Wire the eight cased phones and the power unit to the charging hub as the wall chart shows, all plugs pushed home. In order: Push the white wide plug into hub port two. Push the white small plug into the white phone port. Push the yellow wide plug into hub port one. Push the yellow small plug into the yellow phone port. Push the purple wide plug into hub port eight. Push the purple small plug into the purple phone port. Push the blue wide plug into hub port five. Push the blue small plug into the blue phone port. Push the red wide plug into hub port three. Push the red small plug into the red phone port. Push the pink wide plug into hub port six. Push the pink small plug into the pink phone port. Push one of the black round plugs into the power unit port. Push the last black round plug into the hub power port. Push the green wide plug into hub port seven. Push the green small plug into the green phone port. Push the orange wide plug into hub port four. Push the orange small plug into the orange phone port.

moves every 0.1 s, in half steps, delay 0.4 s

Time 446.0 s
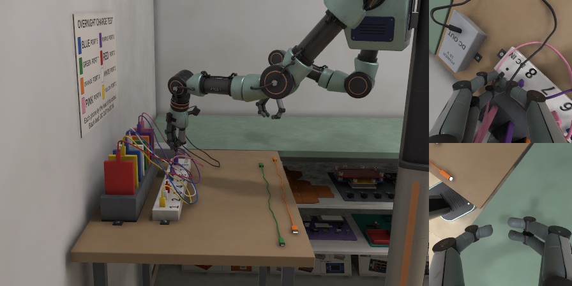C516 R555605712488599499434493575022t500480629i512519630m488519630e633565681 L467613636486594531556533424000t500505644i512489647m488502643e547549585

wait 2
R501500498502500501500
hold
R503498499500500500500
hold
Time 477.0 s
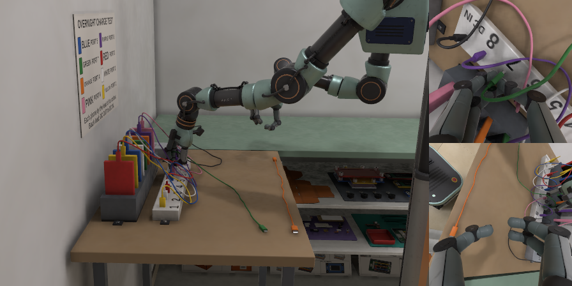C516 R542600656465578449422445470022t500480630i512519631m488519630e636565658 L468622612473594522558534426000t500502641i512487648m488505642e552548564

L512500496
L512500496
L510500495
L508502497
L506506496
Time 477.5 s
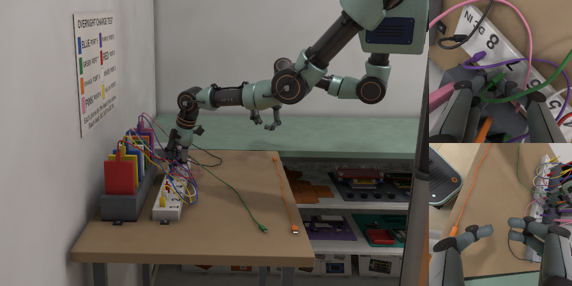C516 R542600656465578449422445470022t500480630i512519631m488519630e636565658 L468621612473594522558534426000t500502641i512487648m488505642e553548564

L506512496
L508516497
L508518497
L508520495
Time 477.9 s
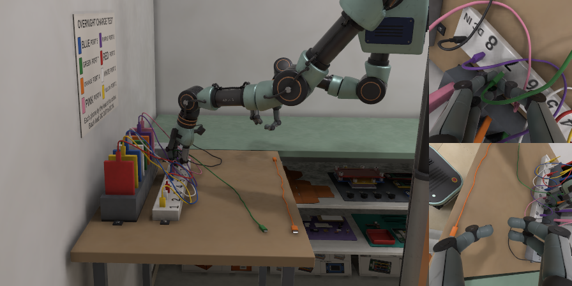C516 R542600656465578449422445470022t500480630i512519631m488519630e636565658 L469621612473594522558534426000t500502641i512487648m488506642e554549564

L510524495
L511526494
L511528494
L513530494
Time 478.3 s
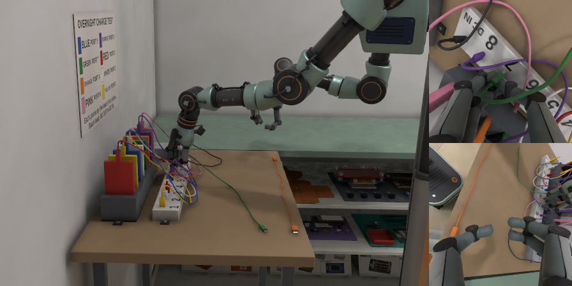C516 R542600656465578449422445470022t500480630i512519631m488519630e636565658 L468621612473594522557534426000t500502641i512487648m488505642e553548564

hold
L514530492
hold
hold
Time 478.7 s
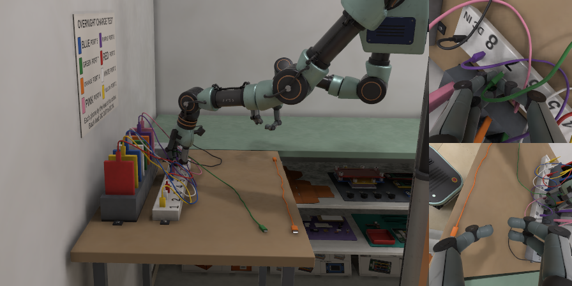C516 R542600656465578449422445470022t500480630i512519631m488519630e636565658 L468622612472593523557535426000t500502641i512487648m488505642e553548564

L510514495499500497500
L505500498500500500500
L503498497
hold
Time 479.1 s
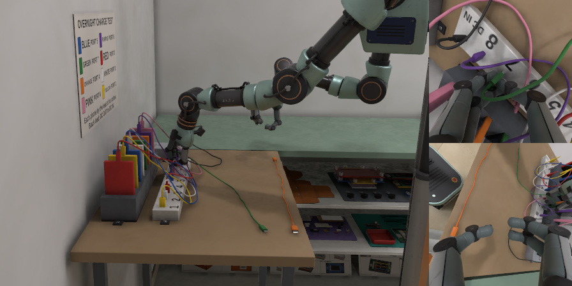C516 R542600656465578449422445470022t500480630i512519631m488519630e636565658 L468622612472593523557535426000t500501640i512487648m488505642e553548564

hold
L505494498
L503492497
L503492499502500507500
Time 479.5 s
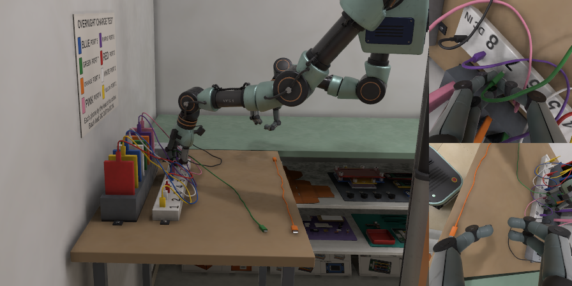C516 R541600656465578449422445470022t500480630i512519631m488519630e636565658 L468621612472593523557535426000t500502641i512488648m488506642e554549564

L503494499503500514500
L505496498503500520500
L507498498502500527500
L507500498504502529500
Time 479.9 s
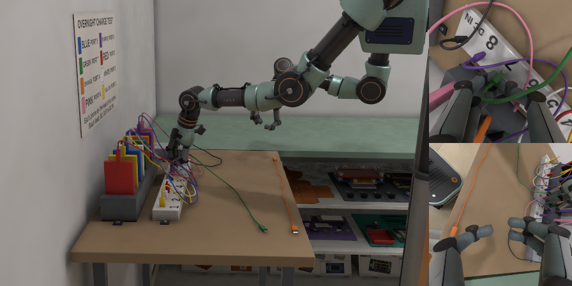C516 R542600656465578449422445470022t500480630i512519631m488519630e636565658 L469621612472593523557535426000t500502641i512488648m488506642e555550564

L505502498503502531500
L503500499502500527500
L504500500504500519500
L503498499503500510500
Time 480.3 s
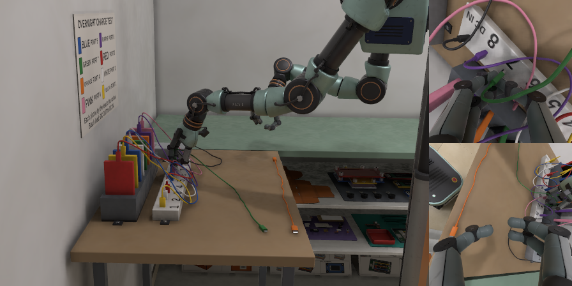C516 R542600656465578449422445470022t500480630i512519631m488519630e636565658 L469620612460588525552544427000t500502641i512488648m488506642e563555562

hold
hold
hold
hold
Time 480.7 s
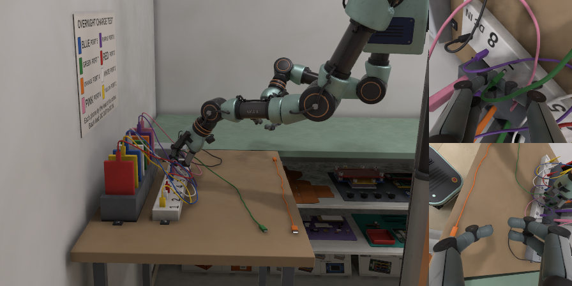C516 R542600656465578449422445470022t500480630i512519631m488519630e636565658 L469620612444578527542555428000t500502641i512488648m488506642e572559561

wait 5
L501500498
L501502498
L503502499
L503502499
L503504499
L503504497
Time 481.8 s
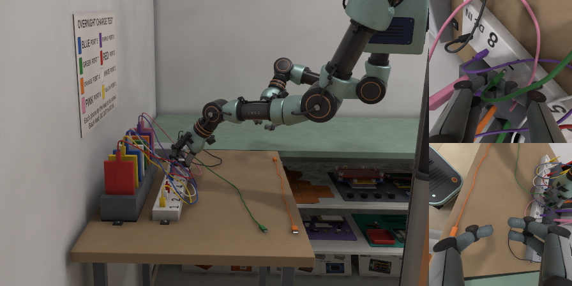C516 R542600656465578449422445470022t500480630i512519631m488519630e636565658 L469620612443578527541556428000t500502641i512488648m488506642e572559561

hold
L503506497
hold
hold
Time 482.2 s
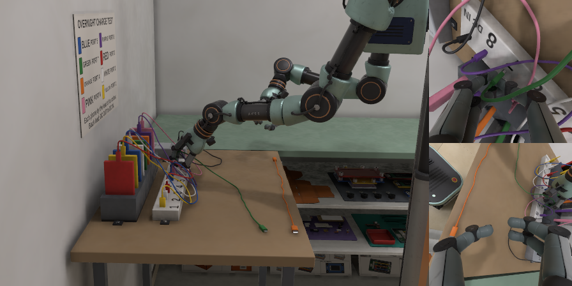C516 R542600656465578449422445470022t500480630i512519631m488519630e636565658 L469621612443577527541556428000t500502641i512488648m488506642e572559561

L505506498498500499500
hold
hold
L503502497
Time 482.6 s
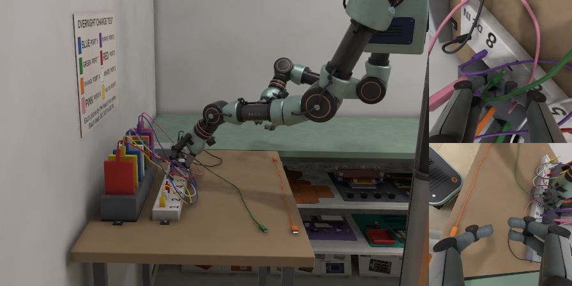C516 R542600656465578449422445470022t500480630i512519631m488519630e636565658 L469621612443577528541556428000t500502641i512488648m488506642e572559561

L503500499
L501496498
L501496498
L500496500
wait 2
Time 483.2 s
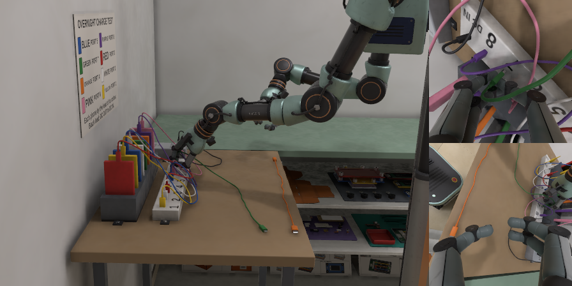C516 R542600656465578449422445470022t500480630i512519631m488519630e636565658 L469621612443577527541556428000t500502641i512488648m488506642e572559561

hold
hold
hold
hold
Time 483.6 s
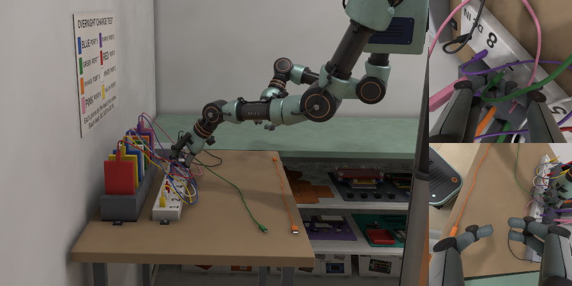C516 R542600656465578449422445470022t500480630i512519631m488519630e636565658 L469621612443578527541555427000t500502641i512488648m488506642e572559561

hold
L499496497
hold
L500498500
L500500500
L501502498
hold
L503502499
L503504499
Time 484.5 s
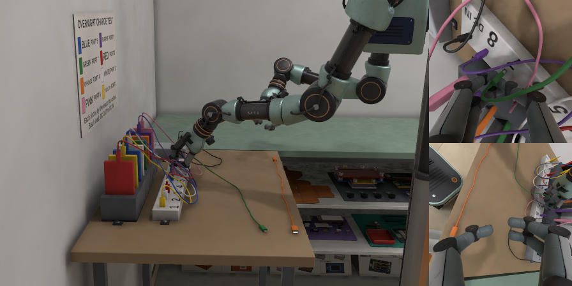C516 R542600656465578449422445470022t500480630i512519631m488519630e636565658 L468621612443578527541555427000t500502641i512488648m488506642e572559561

L503504497
hold
hold
L505504498
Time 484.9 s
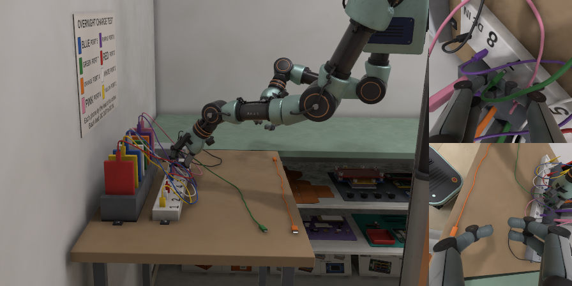C516 R542600656465578449422445470022t500480630i512519631m488519630e636565658 L468621612443578527541555427000t500502641i512488648m488506642e571558561

hold
L505504498
L505506498
L507508498
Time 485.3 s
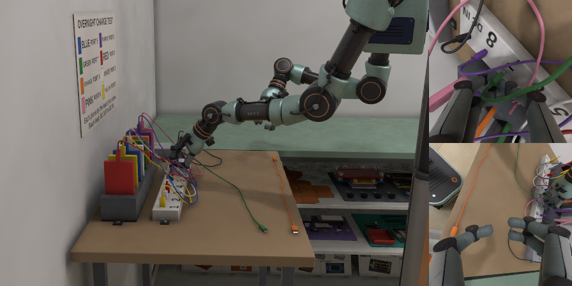C516 R542600656465578449422445470022t500480630i512519631m488519630e636565658 L468621612443577527541556428000t500502641i512488648m488506642e571558561

L507510498
L507512498
L507512498
L507514498
hold
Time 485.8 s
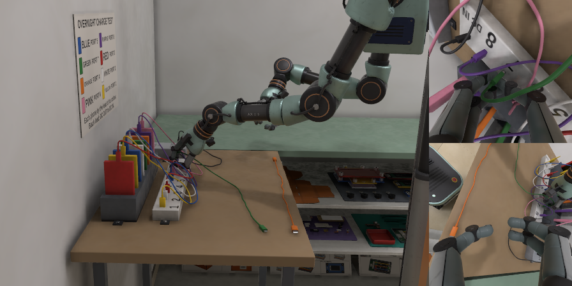C516 R542600656465578449422445470022t500480630i512519631m488519630e636565658 L469622612442577527541556428000t500502641i512488648m488506642e572559561

hold
L501498498500500500500
hold
hold
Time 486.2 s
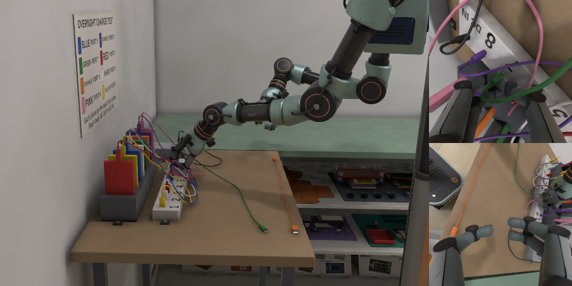C516 R542600656465578449422445470022t500480630i512519631m488519630e636565658 L469622612442577527540556428000t500502641i512487648m488505642e572558561

hold
hold
hold
L503500499499500497500
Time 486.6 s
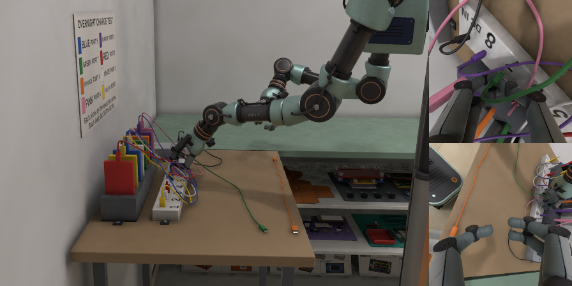C516 R542600656465578449422445470022t500480630i512519631m488519630e636565658 L469622612442577527540556428000t500502641i512488648m488506642e572559561

L504506500
L505510498
L508514497
L508518497
L510522497
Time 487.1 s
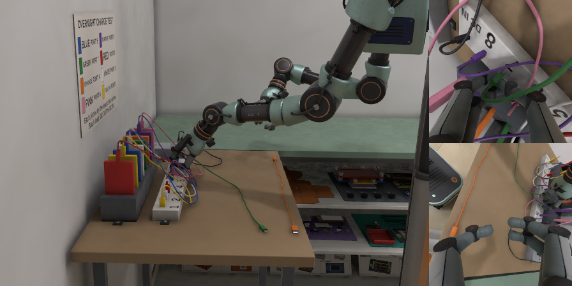C516 R542600656465578449422445470022t500480630i512519631m488519630e636565658 L469622612443577527541556428000t500502641i512488648m488506642e571559561

L510524497
L510526497
L512528496
L512526496
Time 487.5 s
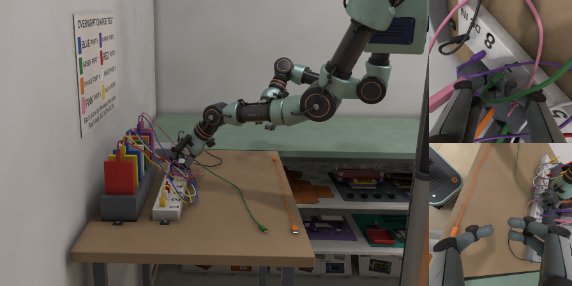C516 R542600656465578449422445470022t500480630i512519631m488519630e636565658 L469622612442577527540556428000t500502641i512487648m488505642e571558561

L512526496
hold
hold
L508512497499500497500
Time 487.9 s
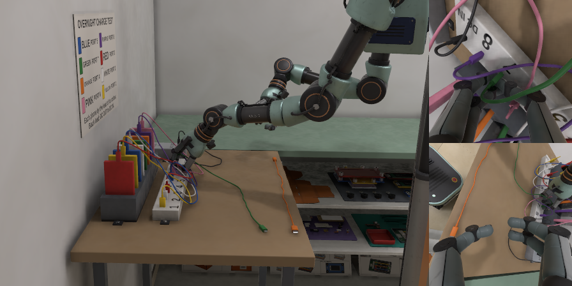C516 R542600656465578449422445470022t500480630i512519631m488519630e636565658 L469623612442576527540557428000t500501641i512487649m488505642e571558561

L505502498
L503500499
Li500530484
L505500498t500488493i500524488m500505496
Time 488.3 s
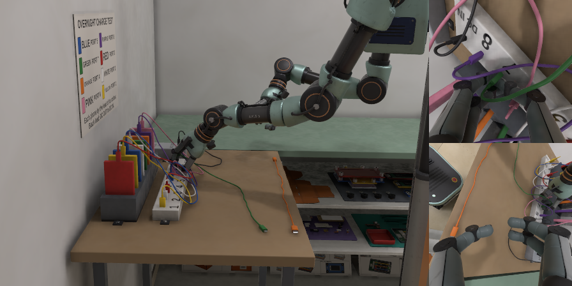C516 R542600656465578449422445470022t500480630i512519631m488519630e636565658 L469624612441576528540557428000t500501641i512486649m488505642e571558561

Lt500504501i500509495m500490502
Lt500515504i500498498m500480504
Lt500517505i500496498m500478505
Lt500519505i500498498m500481505
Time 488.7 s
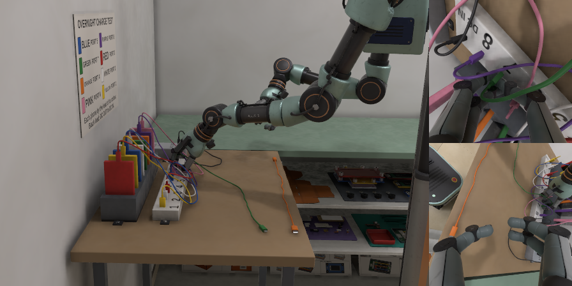C516 R542600656465578449422445470022t500480630i512519631m488519630e636565658 L469623612442577527541556428000t500501641i512487649m488505642e571559561

Lt500520506i500500498m500485504
Lt500519505m500492502
Lt500519505m500498500
Lt500520505
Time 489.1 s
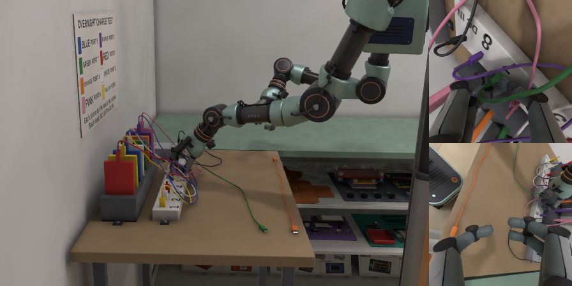C516 R542600656465578449422445470022t500480630i512519631m488519630e636565658 L469623612442577527541556428000t500505641i512482648m488497643e572559561

L505510493t500520505
L505510493t500521505
Lt500521505
L505512491t500521505
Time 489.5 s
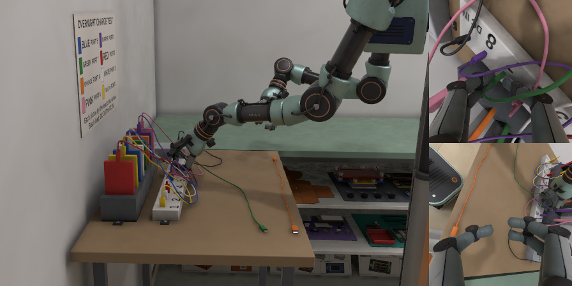C516 R542600656465578449422445470022t500480630i512519631m488519630e636565658 L469622613442576528540557428013t500512643i512482646m488482647e572559561

Lt500521505
L511520489498500493500t500521506i500501501
L515524489496500488500t500521506
L516512487495500481500t500522506
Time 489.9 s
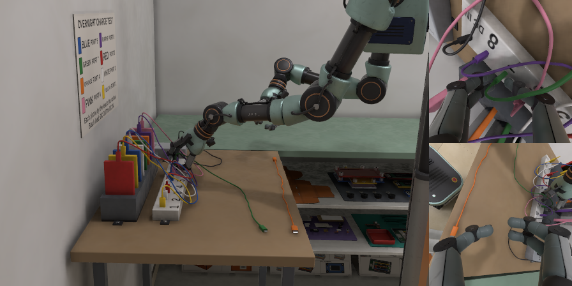C516 R542600656465578449422445470022t500480630i512519631m488519630e636565658 L468621613442576528540557428016t500515643i512482646m488483646e571558561

L513494488495500474500t500524506
L508476490494500472500t500524505
L504464491495500470500t500519503i500501499
L502458494496498473500t500509501
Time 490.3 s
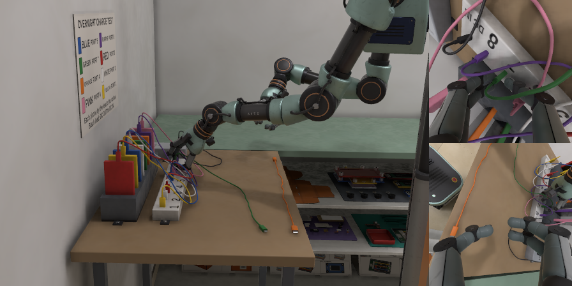C516 R542600656465578449422445470022t500480630i512519631m488519630e636565658 L469621613444578527542555428015t500515644i512483647m488483646e571558561

L503450499498498473500t500492499
L518452505500498472500t500483497
L532454512503494469500t500483496
L547462523508492469500t500489497
